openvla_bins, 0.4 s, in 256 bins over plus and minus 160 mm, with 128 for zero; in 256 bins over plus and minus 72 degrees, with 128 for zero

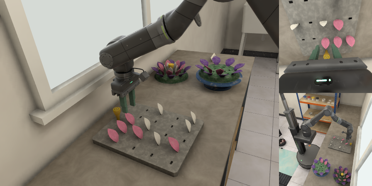R -40 50 807, 9 86 50, -52 47 -71, 41. Base. Camera 547, -8 -86 -50

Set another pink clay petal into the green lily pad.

128 134 131 128 128 128 95 128 128 128
